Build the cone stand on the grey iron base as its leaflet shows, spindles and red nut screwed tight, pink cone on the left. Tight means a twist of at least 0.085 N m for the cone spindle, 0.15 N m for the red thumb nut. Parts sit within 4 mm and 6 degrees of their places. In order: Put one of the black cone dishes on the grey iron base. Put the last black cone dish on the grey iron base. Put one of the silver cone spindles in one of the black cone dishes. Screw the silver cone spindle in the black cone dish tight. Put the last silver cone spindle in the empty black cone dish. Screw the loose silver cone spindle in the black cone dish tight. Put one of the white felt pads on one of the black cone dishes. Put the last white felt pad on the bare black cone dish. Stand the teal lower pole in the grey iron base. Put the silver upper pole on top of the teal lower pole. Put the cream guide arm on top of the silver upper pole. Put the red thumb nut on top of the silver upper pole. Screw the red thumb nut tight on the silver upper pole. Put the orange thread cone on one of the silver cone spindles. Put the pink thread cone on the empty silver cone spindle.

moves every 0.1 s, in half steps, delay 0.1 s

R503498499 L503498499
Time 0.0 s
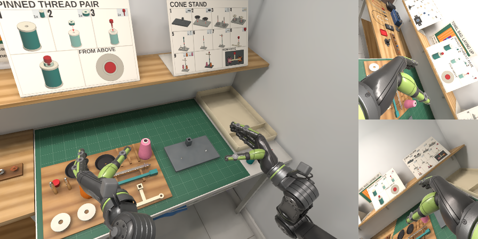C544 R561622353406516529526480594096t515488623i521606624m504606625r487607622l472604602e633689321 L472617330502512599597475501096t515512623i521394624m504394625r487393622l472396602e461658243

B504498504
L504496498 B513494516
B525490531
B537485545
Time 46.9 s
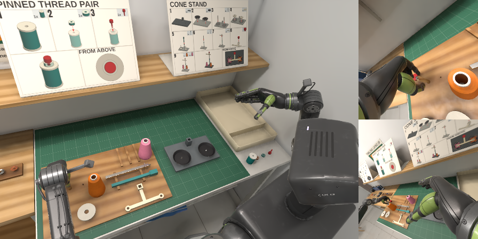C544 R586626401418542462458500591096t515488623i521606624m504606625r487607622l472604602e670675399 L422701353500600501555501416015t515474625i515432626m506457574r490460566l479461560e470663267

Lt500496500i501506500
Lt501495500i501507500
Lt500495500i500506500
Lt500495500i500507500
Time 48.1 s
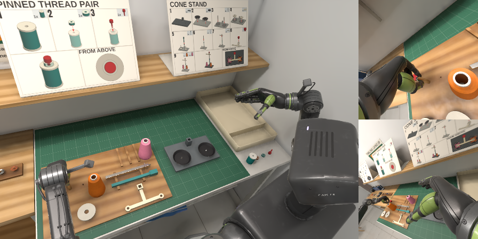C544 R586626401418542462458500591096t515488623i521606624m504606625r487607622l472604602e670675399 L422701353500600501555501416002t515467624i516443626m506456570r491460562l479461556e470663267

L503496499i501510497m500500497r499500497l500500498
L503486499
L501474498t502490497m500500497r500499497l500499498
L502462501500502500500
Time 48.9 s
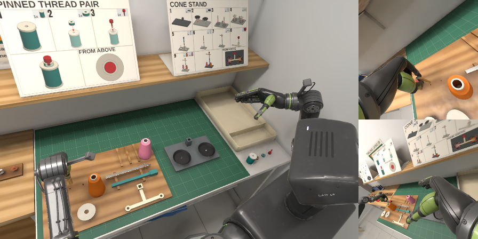C544 R586626401418542462458500591096t515488623i521606624m504606625r487607622l472604602e670675399 L425690356500600501551501414002t515467624i516443626m506456564r490459557l479460552e469661269

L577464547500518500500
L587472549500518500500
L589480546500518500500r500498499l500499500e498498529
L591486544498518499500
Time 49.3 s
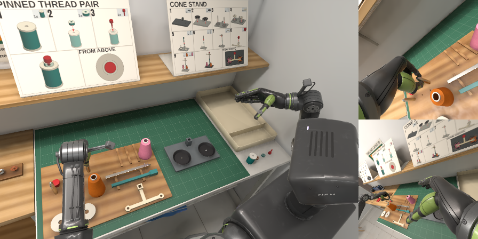C544 R586626401418542462458500591096t515488623i521606624m504606625r487607622l472604602e670675399 L442683367500600501539501408003t515467624i516443626m507455563r490458556l478459551e469661274

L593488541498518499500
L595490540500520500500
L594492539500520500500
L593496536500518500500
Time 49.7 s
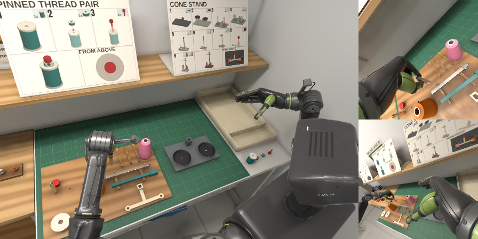C544 R586626401418542462458500591096t515488623i521606624m504606625r487607622l472604602e670675399 L463681376500600500525500403003t515467624i516443626m507455563r490457556l478458551e469662282

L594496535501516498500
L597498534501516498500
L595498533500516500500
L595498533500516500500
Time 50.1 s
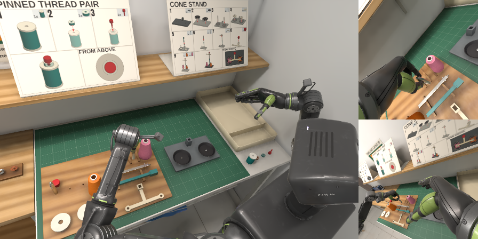C544 R586626401417542462458500591096t515488623i521606624m504606625r487607622l472604602e670675399 L484681384500600500512500401003t515467624i516443626m507455563r490457556l478458551e472664292

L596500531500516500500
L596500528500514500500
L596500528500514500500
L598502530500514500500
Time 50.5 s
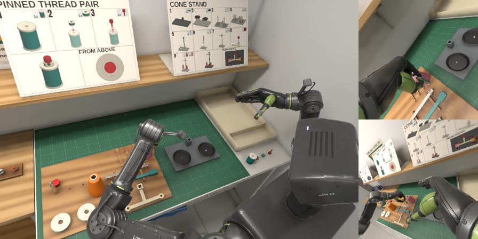C544 R586626402417542462458500591096t515488623i521606624m504606625r487607622l472604602e670675399 L505681392500600500501500400003t515467624i516443626m507455563r490457556l478458551e476666304

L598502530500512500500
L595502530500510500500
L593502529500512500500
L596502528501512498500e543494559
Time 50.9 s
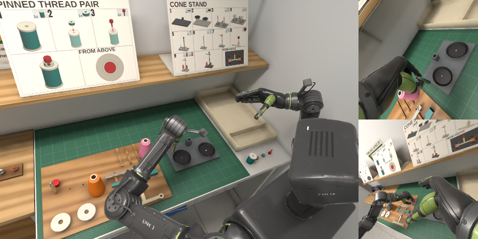C544 R586626402417542462458500591096t515488623i521606624m504606625r487607622l472604602e670675399 L527683399499600499491499400003t515467624i516443626m507455563r490457556l478458551e484668318

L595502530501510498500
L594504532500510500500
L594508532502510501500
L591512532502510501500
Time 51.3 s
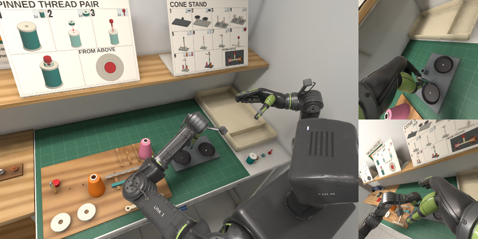C544 R586626402417542462458500591096t515488623i521606624m504606625r487607622l472604602e670675399 L548684407499600499483498401003t515467624i516443626m507455563r490457556l478458551e495667331

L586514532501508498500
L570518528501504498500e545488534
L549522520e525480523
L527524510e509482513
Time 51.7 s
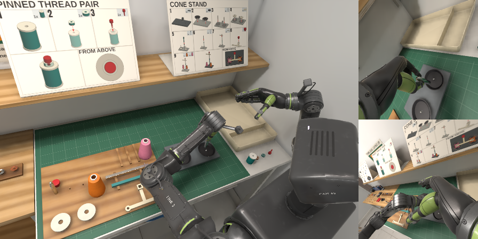C544 R587626402417542462458500591096t515488623i521606624m504606625r487607622l472604602e670675399 L566688414499600498478498402003t515467624i516443626m507455563r490457556l478458551e507665340

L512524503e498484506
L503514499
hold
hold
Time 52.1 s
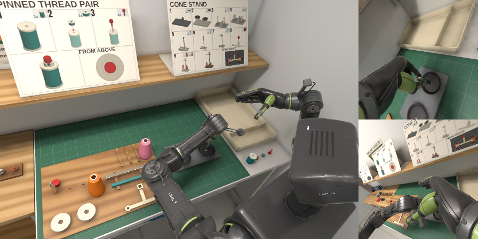C544 R586626402417542462458500591096t515488623i521606624m504606625r487607622l472604602e670675399 L568693415499600499479499402003t515467624i516443626m507455563r490457556l478458551e508662342

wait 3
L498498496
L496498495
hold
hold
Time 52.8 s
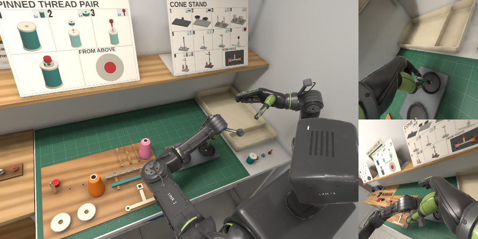C544 R586626402417542462458500591096t515488623i521606624m504606625r487607622l472604602e670675399 L568693415499600499479499402003t515467624i516443626m507455563r490457556l478458551e508663342

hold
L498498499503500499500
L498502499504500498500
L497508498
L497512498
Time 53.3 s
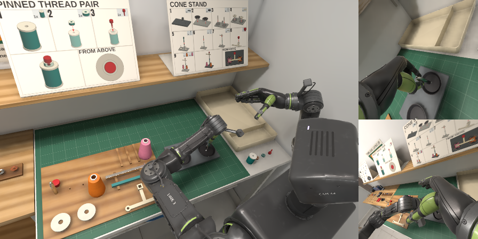C544 R587626402417542462458500591096t515488623i521606624m504606625r487607622l472604602e670675399 L568693415500600500479500402003t515467624i516443626m507455563r490457556l478458551e507663341

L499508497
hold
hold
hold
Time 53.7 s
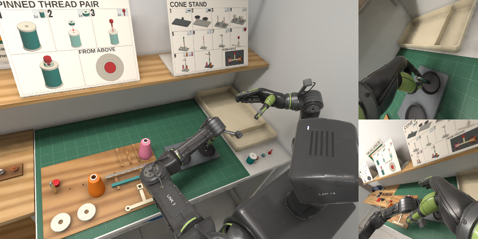C544 R587626402417542462458500591096t515488623i521606624m504606625r487607622l472604602e670675399 L568695415500600500479501402003t515467624i516443626m507455563r490457556l478458551e507665341

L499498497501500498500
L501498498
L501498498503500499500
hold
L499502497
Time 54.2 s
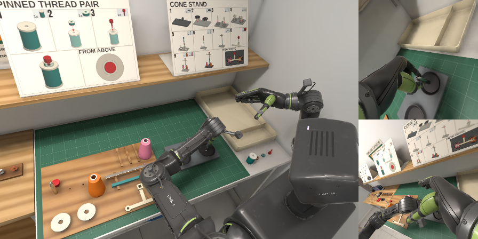C544 R586626402417542462458500591096t515488623i521606624m504606625r487607622l472604602e670675399 L568695415501600502479502402003t515467624i516443626m507455563r490457556l478458551e507665340

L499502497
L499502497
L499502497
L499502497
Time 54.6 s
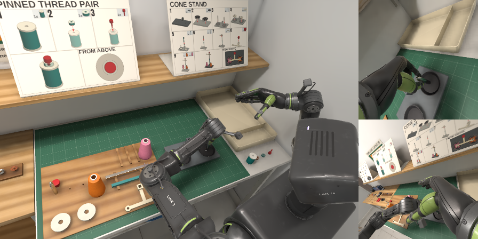C544 R586626402417542462458500591096t515488623i521606624m504606625r487607622l472604602e670675399 L568696415501600502479502402003t515467624i516443626m507455563r490457556l478458551e507665340

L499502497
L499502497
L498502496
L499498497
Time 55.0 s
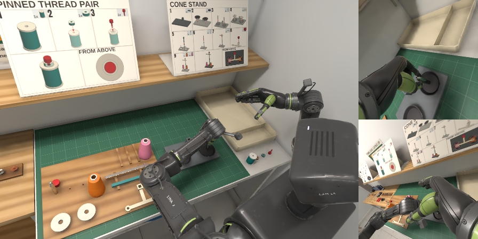C544 R587626402417542462458500591096t515488623i521606624m504606625r487607622l472604602e670675399 L568697415501600502479502402003t515467624i516443626m507455563r490457556l478458551e507666340

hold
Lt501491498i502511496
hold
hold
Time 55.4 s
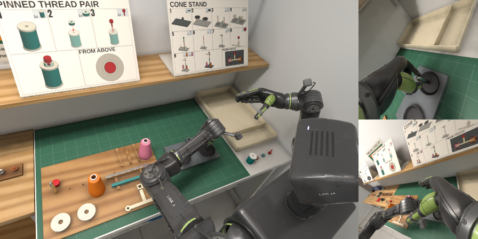C544 R586626402417542462458500591096t515488623i521606624m504606625r487607622l472604602e670675399 L568697415501600502479502402003t515467624i516443626m507455563r490457556l478458551e507666340

hold
L498496496
L498494496
L498494499
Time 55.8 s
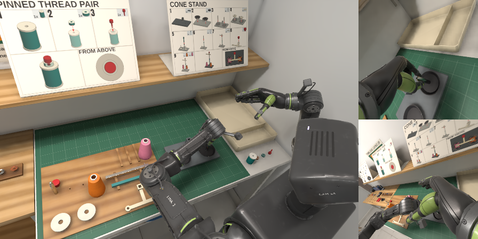C544 R586626402417542462458500591096t515488623i521606624m504606625r487607622l472604602e670675399 L568697415501600502479502402003t515468625i516444626m507455563r490457556l478458551e507666340

L500496500499500502500
L500498500498500503500
hold
L499500497
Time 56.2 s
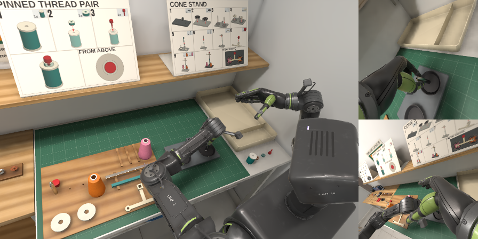C544 R586626402417542462458500591096t515488623i521606624m504606625r487607622l472604602e670675399 L568696415500600501479500402003t515468625i516444626m507455563r490457556l478458551e508665341

L500502496
L499502497t501489497
L499502497
hold
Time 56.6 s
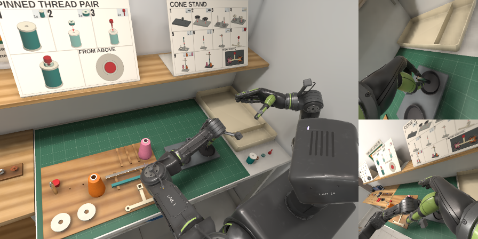C544 R586626402417542462458500591096t515488623i521606624m504606625r487607622l472604602e670675399 L568697415500600501479500402003t515468625i516444626m507455563r490457556l478458551e508665341

L499500497
L499496497
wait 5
Lt501492498i501508498m500500501r500500501
Lt500502500i500498500m500500502l500500501
Lt500505500i500495500m500500503r500501502l500501502
Lr500501502
L499498497t501503500m500500502r500501502l501501502
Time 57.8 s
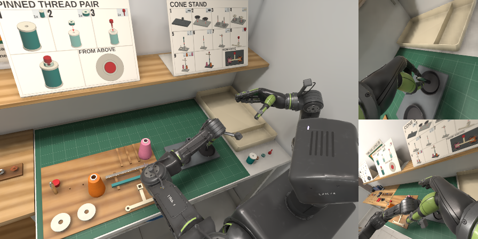C544 R586626402417542462458500591096t515488623i521606624m504606625r487607622l472604602e670675399 L568698415500600501479501402006t515469624i516441626m507455565r490457557l478458552e508666340

Li499499500m500501502r500500502l501500502
hold
Lt501496499i500504499m500500502r500500501
Lt501490498i501510498r500500501l500500501
Lt501485497i502514497
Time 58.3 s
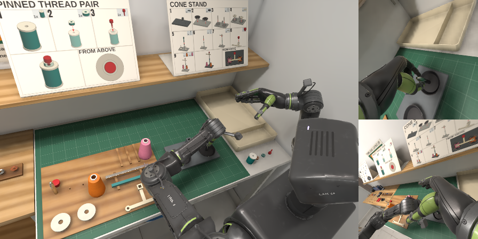C544 R586626402417542462458500591096t515488623i521606624m504606625r487607622l472604602e670675399 L568698415500600501479501402007t516470624i516440625m507456568r490458560l478459554e508666340

Lt498488498i502513497
Lt497489497
Lt498488497i503513496m500500501r500500501
Lt498488497
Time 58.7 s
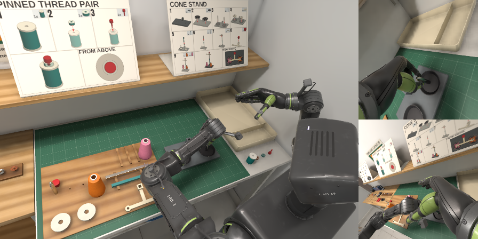C544 R587626402417542462458500591096t515488623i521606624m504606625r487607622l472604602e670675399 L568697415500600501479501402002t515466624i516443626m507455569r490458560l478459555e508666340

Lt498487497i503513496l500500501
Lt499486497i503513496
hold
Lt500485497i501513496
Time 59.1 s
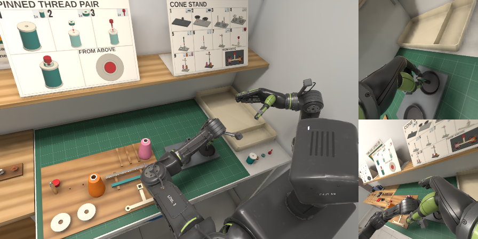C544 R587626402417542462458500591096t515488623i521606624m504606625r487607622l472604602e670675399 L568697415500600501479501402001t511466625i521445626m507455569r490458561l478459556e508666341

Li500513496
Lt496497500i502502500
Lt495499500i504499500
Lt495501500i504497500
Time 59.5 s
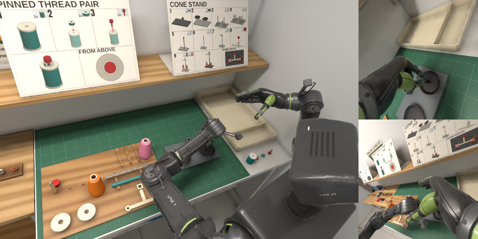C544 R587626402417542462458500591096t515488623i521606624m504606625r487607622l472604602e670675399 L568697415500600501479501402000t506464625i525447626m507455569r490458561l478459556e508666341

Lt498502499i502496499
Lt504506499i496494499
Lt510507500i491493500
Lt512506500i489495500
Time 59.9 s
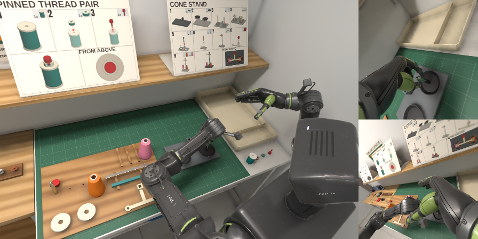C544 R586626402417542462458500591096t515488623i521606624m504606625r487607622l472604602e670675399 L568698415500600501479500402003t505467624i525442625m507455569r490458561l478459556e508666340

Lt509501500i493500500
Lt504494499i497506499
Lt502487498i501512498
Lt501486497i502514497
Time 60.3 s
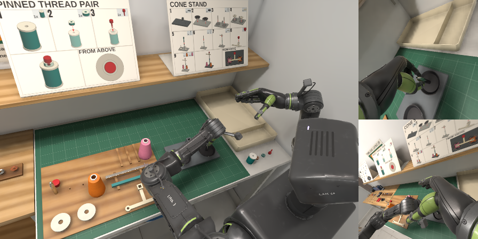C544 R586626402417542462458500591096t515488623i521606624m504606625r487607622l472604602e670675399 L568698415500600501479500402004t516468624i516441625m507455569r490458561l478459556e508666340

Lt498488497
hold
Lt498488496i503513495
Lt498487496
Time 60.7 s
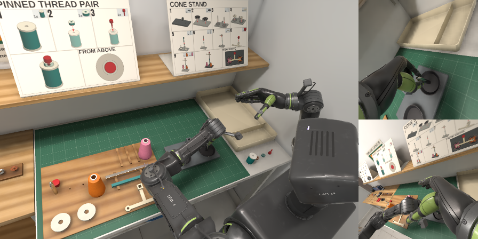C544 R587626402417542462458500591096t515488623i521606624m504606625r487607622l472604602e670675399 L568697415500600501479501402002t515467625i516443626m507455569r490458561l478459556e508666341

Lt498486496i503513495
Lt499486497
Lt500485497i502513496
hold
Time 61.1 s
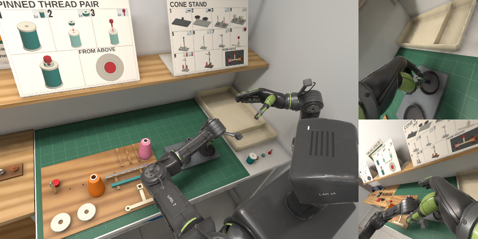C544 R587626402417542462458500591096t515488623i521606624m504606625r487607622l472604602e670675399 L568698415500600501479501402001t510466625i520444626m507455569r490458561l478459556e508666340

Li500513496
Lt496498500i503501500
Lt494501500i505498500
Lt496502500i504497500
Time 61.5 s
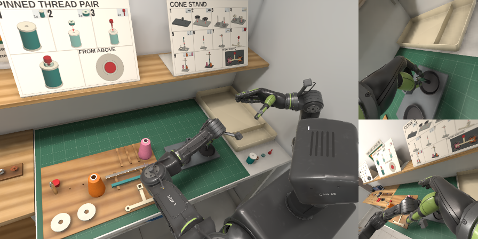C544 R587626402417542462458500591096t515488623i521606624m504606625r487607622l472604602e670675399 L568697415500600501479501402000t506464625i525447626m507455569r490458561l478459556e508666340

Lt501504500i499494500
Lt508506500i493493500
Lt511506500i489494500
Lt510503500i491498500
